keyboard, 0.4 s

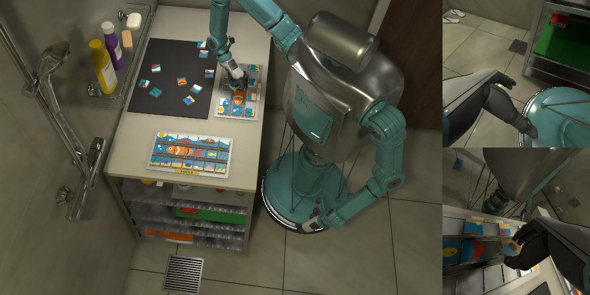R 60 1355 1200, 0 100 0, 66 0 -75, 36, tips 15 21 124, 22 71 126, 5 72 125. L 388 1747 739, 4 75 66, 69 -50 52, 96, tips 15 12 123, 21 -106 124, 4 -106 125. Base. Camera 2219, 0 84 54, 100 0 0

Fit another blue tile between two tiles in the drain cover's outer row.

R> d32 f1 w7 q17 x15
